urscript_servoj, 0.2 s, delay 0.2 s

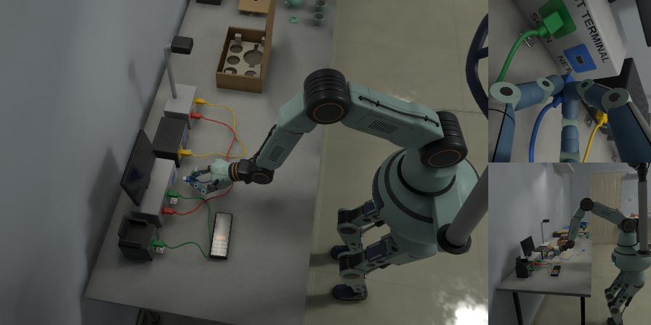R joints -5 49 107 12 -45 55, 665 28 69, 87 -7 -48, 18 -88 44, 6, tips 0 -15 146, 1 1 143, -13 8 146. Torso joints 287. Base. Camera 446 743 1338, 4 -53 -85, -100 -9 1
servoj([-0.0910, 0.8577, 1.8652, 0.2131, -0.7830, 0.9632])
rq_move(245)
set_thumb([0.000, -0.015, 0.146])
set_index([0.001, 0.001, 0.143])
set_middle([-0.013, 0.008, 0.146])
set_torso([0.287])
set_base([0.000, 0.000, 0.0000])

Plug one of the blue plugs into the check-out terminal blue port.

servoj([-0.0901, 0.8751, 1.8279, 0.2222, -0.7632, 0.9502])
rq_move(255)
set_thumb([0.000, -0.004, 0.140])
set_index([0.000, 0.002, 0.143])
set_middle([-0.002, -0.006, 0.137])
